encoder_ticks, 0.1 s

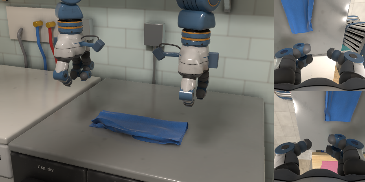R joints 19 36 -16 89 -11 46 -23, 456 -447 996, -1 -1 -100, 100 -2 -1, 33, tips 0 -28 108, 15 27 110, -15 27 109. L joints -36 62 -2 78 -19 53 47, 469 -142 998, 0 0 -100, -100 1 0, 32, tips 0 28 108, 15 -27 110, -15 -27 109. Torso joints 261. Camera -211 -559 1252, 88 32 -35, 34 -94 1
2262,2453,1862,3064,1919,2576,1783,33,0,-28,108,15,27,110,-15,27,109,1641,2754,2030,2937,1837,2653,2582,32,0,28,108,15,-27,110,-15,-27,109,261

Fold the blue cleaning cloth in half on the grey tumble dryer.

2284,2424,1860,3075,1918,2587,1754,33,0,-28,109,15,27,110,-15,27,110,1637,2703,2026,3014,1836,2631,2590,32,0,28,108,16,-26,109,-15,-26,109,260
